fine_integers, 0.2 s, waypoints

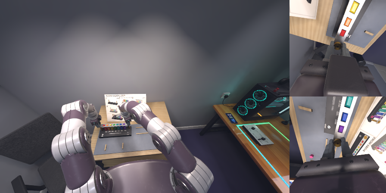R 502 105 145, 0 -2 -100, 92 40 -1, 25. L 505 366 145, -1 1 -100, -99 -17 1, 25. Base. Camera 27 -4 930, 71 -7 -70, -9 -100 0
50193,10521,14455,17104,26215,-260,2480,50518,36582,14494,-23961,20253,280,2475,0,0,0

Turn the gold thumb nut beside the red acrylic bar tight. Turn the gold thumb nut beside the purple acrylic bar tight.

50204,10545,14454,19009,24801,-188,2223,50309,36426,14456,-22342,22112,289,2175,-11,6,-2
